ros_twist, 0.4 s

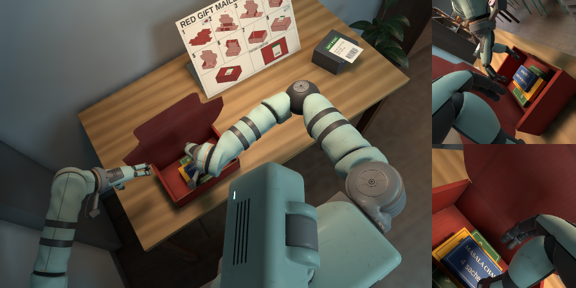R 464 23 886, 1 0 -100, 99 11 1, 55, tips 13 7 105, 17 75 106, 3 75 105. L 486 206 953, 13 -12 -98, 5 99 -11, 75, tips 12 4 104, 18 -83 105, 3 -83 105. Base. Camera 53 77 1811, 41 -13 -90, -53 -84 -12

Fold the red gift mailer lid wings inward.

right_twist: {linear: {x: -0.005, y: -0.072, z: 0.073}, angular: {x: 0.00, y: -0.13, z: 1.02}}
right_gripper: {position: 0.072}
right_thumb: {thumb_x: 0.000, thumb_y: -0.016, thumb_z: 0.000}
right_index: {index_x: 0.000, index_y: 0.014, index_z: 0.000}
right_middle: {middle_x: 0.000, middle_y: 0.010, middle_z: 0.000}
left_twist: {linear: {x: 0.006, y: -0.013, z: 0.006}, angular: {x: 0.02, y: -0.04, z: -0.27}}
left_gripper: {position: 0.077}
left_thumb: {thumb_x: 0.002, thumb_y: 0.003, thumb_z: 0.000}
left_index: {index_x: 0.000, index_y: -0.003, index_z: 0.000}
left_middle: {middle_x: 0.000, middle_y: -0.002, middle_z: 0.000}
cmd_vel: {linear: {x: 0.000, y: 0.000}, angular: {z: 0.000}}
